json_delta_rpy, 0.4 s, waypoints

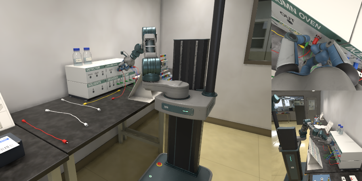R -201 -621 988, 13 -67 -73, -96 10 -26, 10, tips 0 -42 157, 4 0 151, 0 -13 139, 23 0 98. Base. Camera 1006 339 1250, -80 -53 -29, -55 83 -2

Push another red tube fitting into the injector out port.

{"arm": {"position": {"x": 5.7, "y": 12.6, "z": 14.8}, "rotation": {"roll": 0.0, "pitch": 0.0, "yaw": 2.0}, "grip": 0.11, "thumb": {"thumb_x": 0.0, "thumb_y": 0.2, "thumb_z": -0.1}, "index": {"index_x": -13.9, "index_y": 0.0, "index_z": -10.7}, "middle": {"middle_x": 0.0, "middle_y": 6.8, "middle_z": 5.8}, "ring": {"ring_x": 0.0, "ring_y": 0.0, "ring_z": -0.1}}, "base": {"forward": -0.3, "left": 0.0, "turn_left": 0.0}}
